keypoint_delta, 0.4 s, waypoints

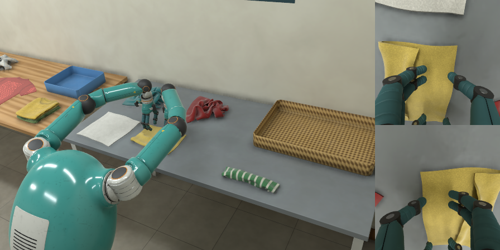R -181 1109 1587, -1 100 1, -50 0 -87, 42, tips 0 -30 145, 12 29 147, -12 29 146. L -299 1109 1655, 0 100 0, 50 0 87, 40, tips 0 29 145, 12 -29 147, -12 -29 147. Base. Camera 1153, -5 56 82, 100 10 0

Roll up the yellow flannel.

R502525503499499498503500506t500500500i500500499m500500500 L502525503503499505499500497t500501500i500500499m500501500 B500500500
